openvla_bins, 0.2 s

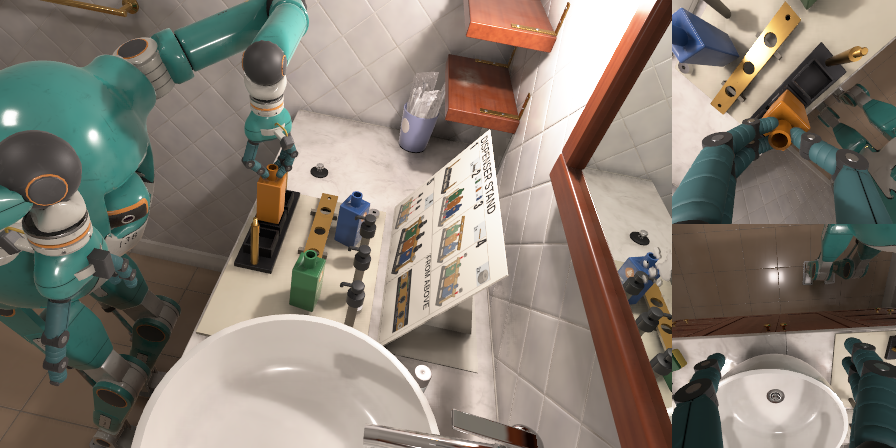R -304 120 604, -12 73 68, 18 -65 74, 126, tips 0 -75 146, 12 74 147, -12 74 147. L -132 -108 978, -5 69 72, -86 34 -39, 11, tips 0 13 143, 12 -14 145, -12 -15 146. Base. Camera 773, 12 -73 -68

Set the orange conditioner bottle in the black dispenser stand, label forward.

128 128 128 128 128 128 255 128 128 128 128 128 128 128 128 128 127 131 131 127 128 128 0 128 128 128 128 128 128 128 128 128 128 128 128
